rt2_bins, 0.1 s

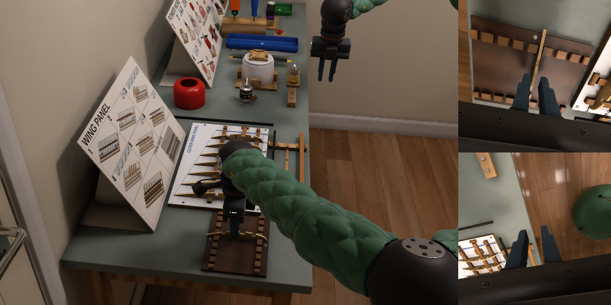R 658 -259 168, 0 1 -100, -98 -21 0, 21. L 761 305 31, 0 0 -100, 20 -98 0, 14. Camera 535 1076 878, 24 -75 -61, -95 -32 2

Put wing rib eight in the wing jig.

0 128 128 128 128 128 128 207 128 128 124 128 127 126 223
